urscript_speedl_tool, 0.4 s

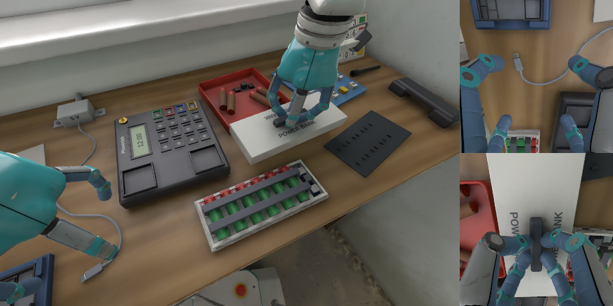R 109 240 264, 0 100 1, -31 1 -95, 16, tips 0 -14 121, 15 0 122, 0 15 122, -15 0 122. L -182 238 62, -1 100 0, -94 -1 35, 91, tips 0 52 123, 52 0 123, 0 -52 123, -52 0 123. Base. Head -7 53. Camera 312, 0 80 60, 100 0 0

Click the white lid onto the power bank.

speedl(in_tool([-0.044, 0.152, -0.039, -0.03, 0.02, 0.06]), a=5) # right
rq_move(254) # right
set_thumb([0.000, 0.000, 0.000]) # right
set_index([0.000, 0.000, 0.000]) # right
set_middle([0.000, 0.000, 0.000]) # right
set_ring([0.000, 0.000, 0.000]) # right
speedl(in_tool([0.000, 0.000, 0.000, 0.00, 0.00, 0.00]), a=5) # left
rq_move(71) # left
set_thumb([0.000, 0.000, 0.000]) # left
set_index([0.000, 0.000, 0.000]) # left
set_middle([0.000, 0.000, 0.000]) # left
set_ring([0.000, 0.000, 0.000]) # left
set_base([0.000, 0.000, 0.000])
set_head([0.00, 0.00])
